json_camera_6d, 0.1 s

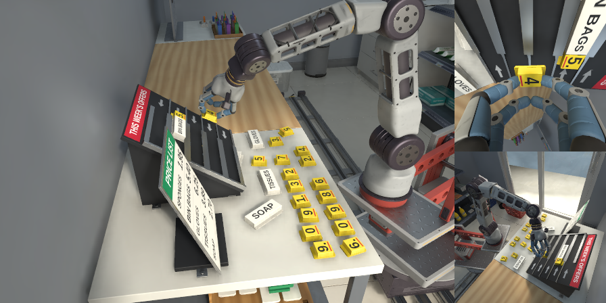R -45 -135 1046, -43 43 79, -89 -32 -32, 31, tips 18 -23 146, 18 24 146, -18 8 141, -18 -7 141. Base. Camera 629, -4 -84 -55
{"arm": {"position": [-0.045, -0.135, 1.046], "rotation": [-0.116, 0.845, -0.522, -0.894, -0.317, -0.316], "gripper": 0.031, "thumb": [0.018, -0.023, 0.146], "index": [0.018, 0.024, 0.146], "middle": [-0.018, 0.008, 0.141], "ring": [-0.018, -0.007, 0.141]}, "base": [0.000, 0.000, 0.000]}

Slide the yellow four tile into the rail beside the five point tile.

{"arm": {"position": [-0.094, -0.155, 1.055], "rotation": [-0.147, 0.833, -0.533, -0.859, -0.375, -0.349], "gripper": 0.016, "thumb": [0.018, -0.011, 0.142], "index": [0.018, 0.006, 0.140], "middle": [-0.018, 0.007, 0.141], "ring": [-0.018, -0.006, 0.141]}, "base": [0.000, 0.000, 0.000]}
